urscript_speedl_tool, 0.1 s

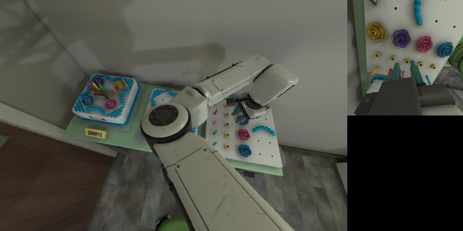R 283 496 235, 0 100 0, 25 0 -97, 28. Base. Head 10 64. Camera 579, 0 90 44, 100 0 0

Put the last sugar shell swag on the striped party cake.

speedl(in_tool([0.209, 0.070, 0.027, 0.01, -0.06, 0.69]), a=5)
rq_move(178)
set_base([0.000, 0.000, 0.00])
set_head([0.00, 0.00])
